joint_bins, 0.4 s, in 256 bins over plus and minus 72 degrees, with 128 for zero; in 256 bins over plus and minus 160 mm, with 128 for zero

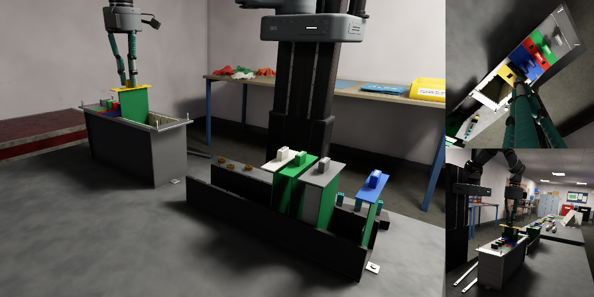R joints 49 -27 53 87 -13 48 -35, 553 -283 284, -2 0 -100, 1 -100 0, 19. Torso joints 971. Base. Camera 1069 476 408, -74 -57 -36, -62 79 2

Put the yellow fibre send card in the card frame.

127 129 144 124 132 113 132 0 128 128 128 128
